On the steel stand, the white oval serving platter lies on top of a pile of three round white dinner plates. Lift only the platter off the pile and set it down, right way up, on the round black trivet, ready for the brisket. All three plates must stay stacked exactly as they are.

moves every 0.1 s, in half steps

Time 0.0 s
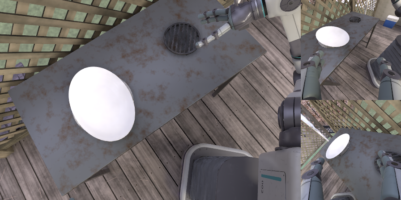C575 R538640346417556497522536591126t500425646i512574647m488574647e645673314 L456653208526558577594504465126t500575645i512426647m488426647e505666113

R502496499 L502498499
R494496492499500498500t500506500i500494500m500494500
R480498485493498495500t500512500i500489500m500489500
R455500472486496488500t500511500i500489500m500489500
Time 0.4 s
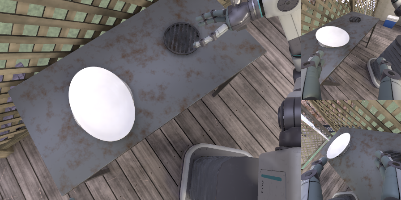C575 R535640344418557495522539590114t500434646i512565647m488565647e644672316 L456653208526558577594504465126t500575645i512426647m488426647e505666113

R427502456476496483500t500509499i500490499m500490499
R407504441468494479500t500507500i500489500m500489500
R403508434465492482500t500506500i500489500m500489500
R412512432465492485500t500506500i500488500m500488500
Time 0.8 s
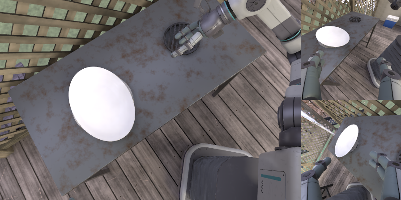C575 R516643332427565477524555580092t500443646i512552647m488552647e636660332 L456653208526558577594503465126t500575645i512426647m488426647e505666113

R418516427464492488500t500506500i500489500m500489500
R423520423464492493500t500507500i500489500m500489500
R428524419462492497500t500508500i500488500m500488500e463468534
R435530416460496501500t500509500i500488500m500488500e470478524
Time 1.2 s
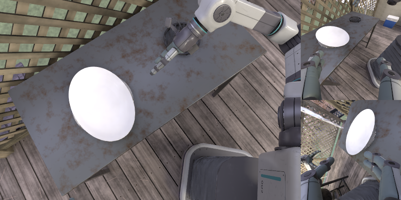C575 R501648316433560456523573564069t500452646i512538647m488538647e626652342 L456653208526558577594503465126t500575645i512426647m488426647e505666113

R443536413461498506500t500509500i500488500m500488500e476490514
R449540408460500511500t500509500i500488500m500488500
R455544405461504516500t500509500i500489500m500489500
R464548403463510517500t500512500i500494500m500494500
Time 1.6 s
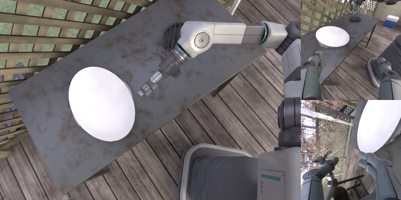C575 R490657297429542443519589542044t500463646i512524647m488524647e622653343 L456653208526558577594503465126t500575645i512426647m488426647e505666113

R473550406467514519500t500512500i500497500m500497500
R480550408469520519500t500512500
R484550413474526518500t500508498i500492498m500492498
R490542426480526516500t500503500i500499500m500499500
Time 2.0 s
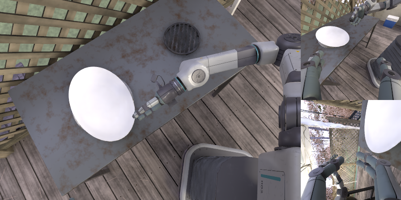C575 R485667279417521448512597520026t500476645i512519646m488519646e623662338 L456653208526558577594504465126t500575645i512426647m488426647e505666113

R495534440486526511500t500502500
R497522448488522510500e452436552
R499520454489522509500t500501500e426416564 L502496499
R501522469492524506500e435460537
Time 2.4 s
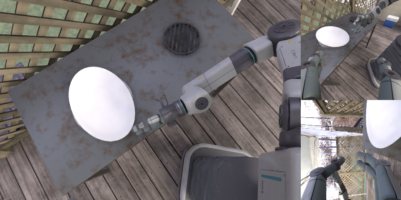C575 R484672269409511461508599510027t500477646i512521647m488521647e614653345 L456653207526558577594504465126t500575645i512426647m488426647e505666113

R501528479497528502500e466530496
R502526470494528502500e486584463
R500524462494532502500e490612439
R499526460494538499500
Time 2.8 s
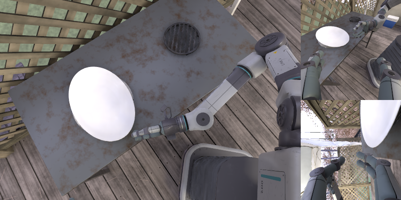C575 R483678264402508481508600504027t500477646i512521647m488521647e610665341 L456653208526558577594504465126t500575645i512426647m488426647e505666113

R498526463494540499500
R498524468495540497500
R496520473496540495500
R494516474495540494500
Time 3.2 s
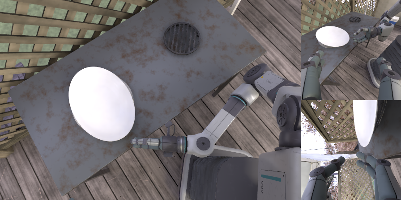C575 R482683259401511509511599498027t500477646i512521647m488521647e607688321 L456653207526558577594503465126t500575645i512426647m488426647e505666113

R495514478497538493500
R495512481495540491500
R493510485495538491500
R492510486495538491500
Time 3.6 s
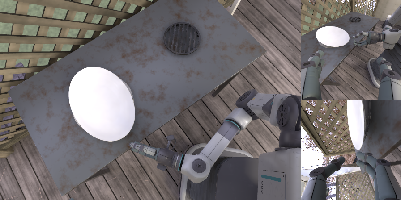C575 R480686255408517535515598491027t500477646i512521647m488521647e602701298 L456653207526558577594504465126t500575645i512426647m488426647e505666113

R491510489495538491500
R493506491495540491500
R491506492494538489500
R489506493493538488500
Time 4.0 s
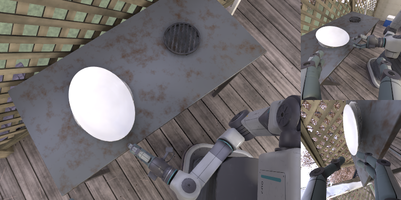C575 R478689254423526558519597483027t500477646i512521647m488521647e594706278 L456653207526558577594504465126t500575645i512426647m488426647e505666113

R488504497493538488500
R489504499494536489500
R490502500494534492500
R493502501494528492500
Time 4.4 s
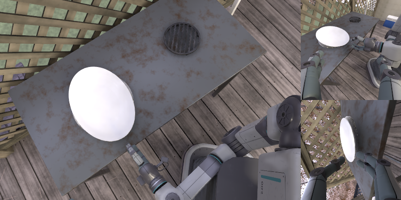C575 R476690254442533574520594473028t500477646i512521647m488521647e584705261 L456653207526558577594504465126t500575645i512426647m488426647e505666113

R496500501495518494500e463492473
R498498501498510497500
hold
hold
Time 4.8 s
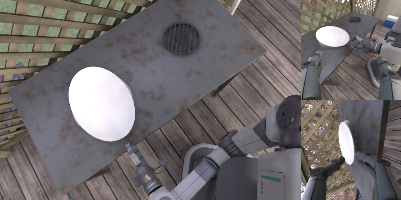C575 R476690254447536577520593470028t500477646i512521647m488521647e579704257 L456653207526558577594504465126t500575645i512426647m488426647e505666113

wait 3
R502496503
hold
R502496503
hold
hold
R499506506
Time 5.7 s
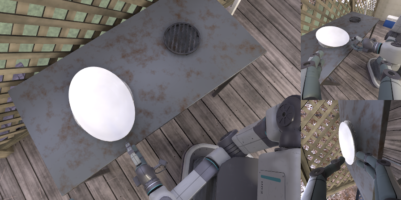C575 R476690254447536577520593471028t500477646i512521647m488521647e579704257 L456653207526558577594504465126t500575645i512426647m488426647e505666113

R496518511
R489526524
R482528532500502500500
R477526539
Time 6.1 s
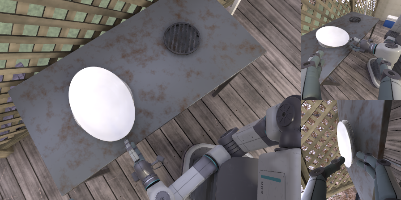C575 R473695258448536577520593471028t500477646i512521647m488521647e580705260 L456653207526558577594504465126t500575645i512426647m488426647e505666113

R475522543
R474516544
R474514544t500503500i500497500m500497500
R477512539t500505500i500495500m500495500
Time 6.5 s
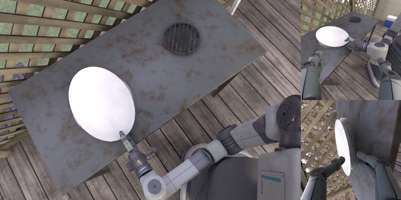C575 R467699267448536578520593471026t500478645i512521647m488521647e578705264 L456653207526558577594504465126t500575645i512426647m488426647e505666113

R481508533t500505500i500495500m500495500
R486504524t500505500i500494500m500494500
R493502516t500505500i500494500m500494500
Rt500505500i500494500m500494500
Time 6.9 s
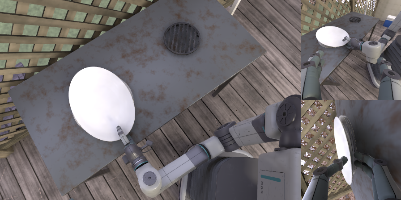C575 R464701272448536578520593471013t500484645i512514647m488514647e576705266 L456653207526558577594504465126t500575645i512426647m488426647e505666113

Rt500505500i500494500m500494500
Rt500505500i500494500m500494500
Rt500505500i500494500m500499500
Rt500505500i500500499m500500499
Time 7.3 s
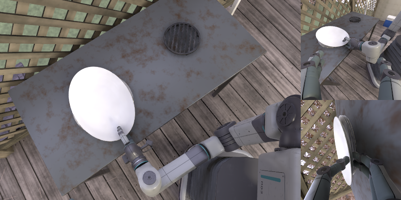C575 R464702272448536578520593470002t500490646i512509648m488510648e576705266 L456653207526558577594504465126t500575645i512426647m488426647e505666113

Rt500501500i500497499m500497499
Rt500511494i500488494m500487495
Rt500521487i500478490m500478490
Rt500528481i500473485m500474486
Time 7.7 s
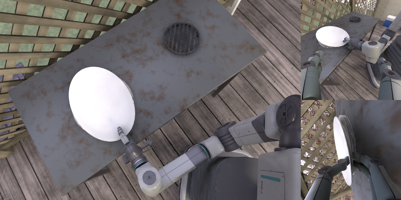C575 R464702272448536578520593470000t500493644i512508647m488508647e576705266 L456653207526558577594503465126t500575645i512426647m488426647e505666113

hold
Rm500475486
hold
hold
hold
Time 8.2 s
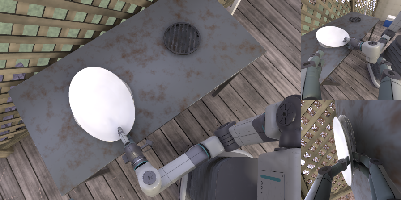C575 R464702272448536578520593470000t500494644i512507647m488508647e576705266 L456653207526558577594504465126t500575645i512426647m488426647e505666113

hold
R503494500
hold
hold
hold
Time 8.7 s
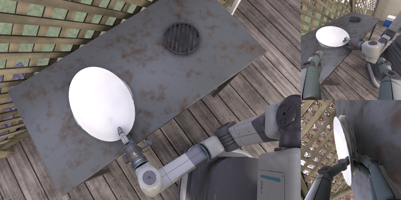C575 R464701272448536577520593470000t500494644i512507647m488508647e576705266 L456653207526558577594504465126t500575645i512426647m488426647e505666113

R503494500504500505500
R503492500509500508500
R503488500517500512500
R503482500522500515500
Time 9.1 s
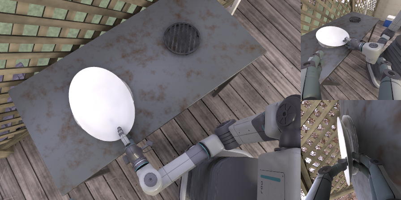C575 R464700272446526580515596478000t500494644i512507647m488508646e577705268 L456653207526558577594504465126t500575645i512426647m488426647e505666113

R503478500527500517500
R501478502528500519500
R501478502528500519500
R501478504528500519500i500476487
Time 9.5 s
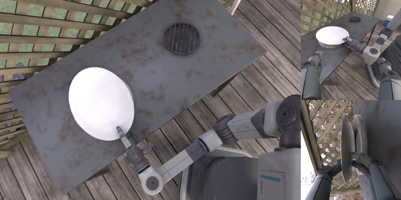C575 R464696272444504583503600497000t500492645i512507646m488507646e575704273 L456653207526558577594503465126t500575645i512426647m488426647e505666113

R502466506526500520500
R506450508524502517500
R519424518518504513500e487494531
R535408534513508510500e497494535
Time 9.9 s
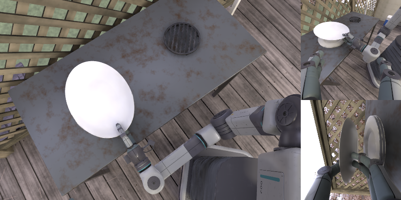C575 R466685274446490583495599509000t500491645i512508646m488508646e574704278 L456653207526558577594503465126t500575645i512426647m488426647e505666113

R552414553508514507500e512498537
R564434564507518505500
R573458572507520502500m500476488
R576470575508520504500
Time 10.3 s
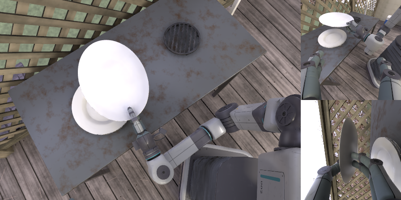C575 R479673288456490589496599510000t500491645i512508646m488508646e579704285 L456653207526558577594503465126t500575645i512426647m488426647e505666113

R575484578505520503500
R575490578504520505500e555498527
R575494578501520502500e562500510
R577494580500522500500
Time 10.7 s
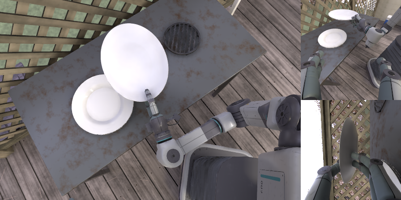C575 R495672304469492595498600507000t500491645i512508646m488508646e592704290 L456653207526558577594504465126t500575645i512426647m488426647e505666113

R575494581498522501500e559498504
R573494582498520501500t500530480i500476488e557498495
R573498582497520500500
R573500585496520501500
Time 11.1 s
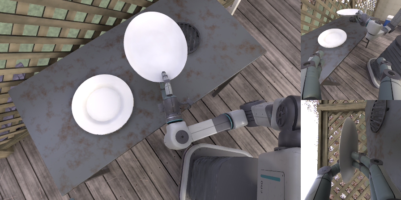C575 R510673321482499598501600501000t500491645i512508646m488508646e604703290 L456653207526558577594503465126t500575645i512426647m488426647e505666113

R567500584494520502500
R567504587493520501500
R564508587492518499500
R563508585492518499500
